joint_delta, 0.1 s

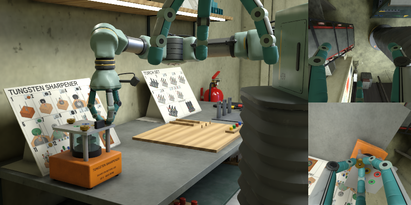R joints 84 33 -77 82 -138 122 133, 574 -204 178, 0 0 -100, 61 79 0, 18, tips 0 -17 146, 17 7 146, -10 12 145. L joints -10 125 28 116 -86 106 -86, 346 359 386, 0 0 -100, 0 -100 0, 142, tips 0 82 147, 71 -41 147, -71 -41 147. Torso joints 441. Base. Camera 411 849 397, 2 -99 -16, -100 -2 0

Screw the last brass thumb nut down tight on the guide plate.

R500501501500499501504487t500499500i501499500m500501500 B500500500
